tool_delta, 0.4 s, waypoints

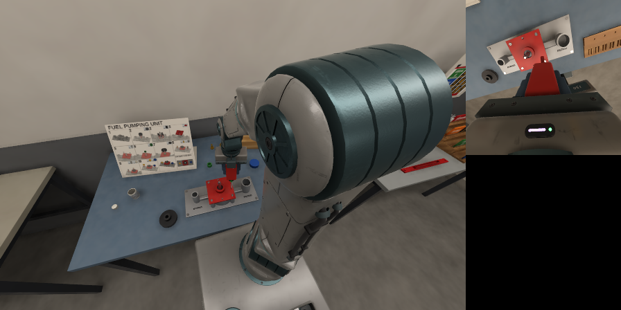R -6 515 368, 0 100 0, 100 0 2, 42. Base. Camera 759, 0 75 66, 100 0 0

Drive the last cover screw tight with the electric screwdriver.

R480505518500499501490 B500500500
